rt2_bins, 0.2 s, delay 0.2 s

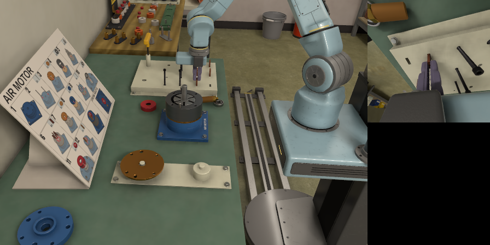R 458 -114 32, 0 0 -100, 100 2 0, 4. Base. Camera 447 932 574, 4 -81 -58, -100 -7 2

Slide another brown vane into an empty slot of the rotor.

0 128 129 148 128 128 128 255 128 128 128
